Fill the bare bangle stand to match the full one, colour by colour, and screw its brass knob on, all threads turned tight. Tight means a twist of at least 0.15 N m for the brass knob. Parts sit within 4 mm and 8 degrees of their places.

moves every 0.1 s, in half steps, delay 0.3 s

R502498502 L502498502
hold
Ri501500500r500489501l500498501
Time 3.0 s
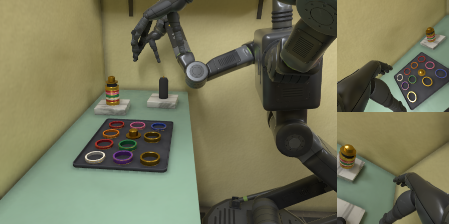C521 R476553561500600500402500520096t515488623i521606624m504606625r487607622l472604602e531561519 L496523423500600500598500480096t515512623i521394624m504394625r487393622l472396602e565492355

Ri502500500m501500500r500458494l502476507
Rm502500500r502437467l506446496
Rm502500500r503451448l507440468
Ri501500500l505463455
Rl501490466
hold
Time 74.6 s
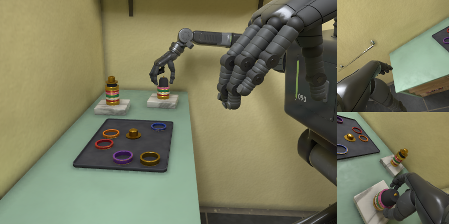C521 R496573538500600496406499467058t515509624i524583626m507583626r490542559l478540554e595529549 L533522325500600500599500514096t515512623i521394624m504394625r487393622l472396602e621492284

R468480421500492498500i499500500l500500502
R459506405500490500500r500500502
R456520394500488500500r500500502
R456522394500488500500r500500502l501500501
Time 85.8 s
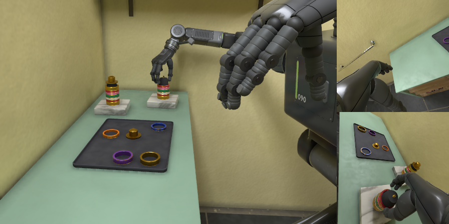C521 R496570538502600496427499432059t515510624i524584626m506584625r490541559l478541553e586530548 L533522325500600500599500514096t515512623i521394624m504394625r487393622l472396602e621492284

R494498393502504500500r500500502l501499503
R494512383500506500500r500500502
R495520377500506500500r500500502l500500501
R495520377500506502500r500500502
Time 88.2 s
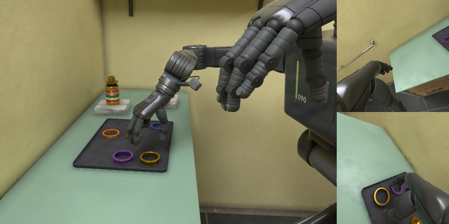C521 R489585413501600497414499449064t515507624i524587626m506586625r490541566l478539559e527540506 L533523325500600500599500514096t515512623i521394624m504394625r487393622l472396602e621492284

R500498502
hold
hold
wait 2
R504498506
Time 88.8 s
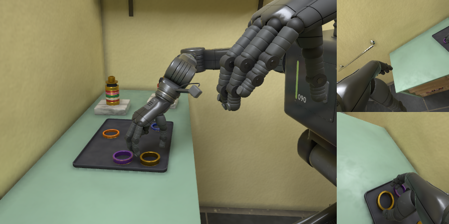C521 R489588410501600497414499449064t515507624i524587626m506586625r490541566l478539559e526543502 L533523325500600500599500514096t515512623i521394624m504394625r487393622l472396602e621492284

hold
hold
hold
R502506500
R502516500
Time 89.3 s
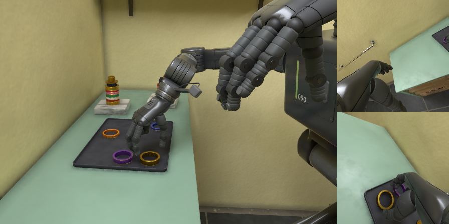C521 R489588410501600497414499449064t515507624i524587626m506586625r490541566l478539559e526543503 L533523325500600500599500514096t515512623i521394624m504394625r487393622l472396602e621492284

R504526502
R504528502
R502526502
R502520502
R502514502
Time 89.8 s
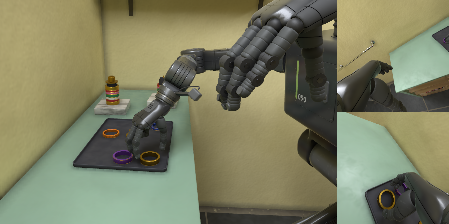C521 R490591410501600497414499449064t515507624i524587626m506586625r490541566l478539559e526544502 L533523325500600500599500514096t515512623i521394624m504394625r487393622l472396602e621492284

R502508502
hold
hold
Rt500503500i500498500m500497500
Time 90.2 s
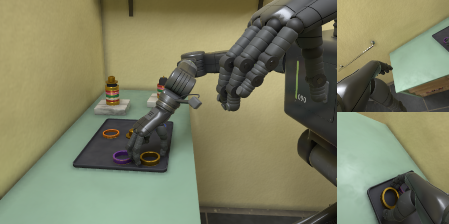C521 R490596410501600497414499449064t515507624i524587626m506586625r490541566l478539559e527547502 L533523325500600500599500514096t515512623i521394624m504394625r487393622l472396602e621492284

Rt500508500i500492500m500492500
Rt500502500i499500500m500499500
Rt501507500i499498500m500498500r500500499l500500499
R500500502498500500500t501507500i500498500m500498500r500500497l501500497
hold
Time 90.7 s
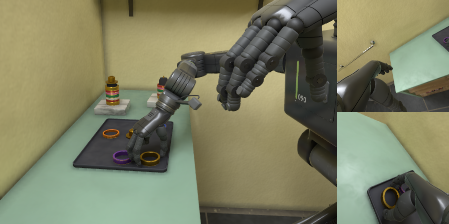C521 R490596410501600497414499449060t515508624i524584626m506583625r490541566l478539559e527547502 L533523325500600500599500514096t515512623i521394624m504394625r487393622l472396602e621492284

R500498502t500506500m500497500r500500497l501501497
R502490502i500498500m500497500r500500497
R502478502t500506499i500497499l500501498
R500456502m500496499r500501498
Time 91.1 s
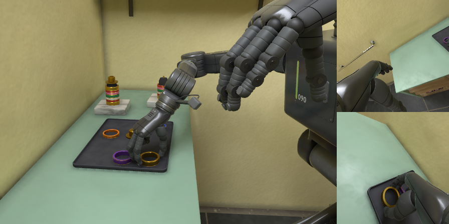C521 R490596410501600496414499449053t515513625i524581626m506581625r490541563l479539557e527547503 L533523325500600500599500514096t515512623i521394624m504394625r487393622l472396602e621492284

R500438504l500501499e496464502
R503422518500502500500r500501499e501454512
R503416538e510452529
R505430569
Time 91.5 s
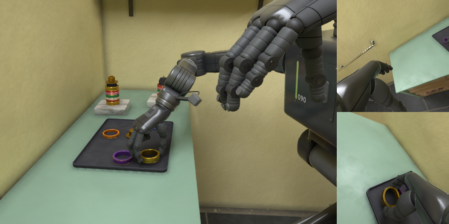C521 R490594410501600496414499449051t515514624i524580625m506580625r490541560l479540555e527545503 L533523325500600500599500514096t515512623i521394624m504394625r487393622l472396602e621492284

R505448595
R508466613
R509472617
R510476615
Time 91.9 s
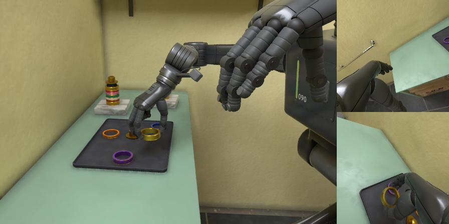C521 R490577417501600496413499450051t515514624i524580625m506580625r490542559l479541554e529537509 L533523325500600500599500514096t515512623i521394624m504394625r487393622l472396602e621492284

R508476615500502498500
R507476617e585482568
R507478617
R506476615
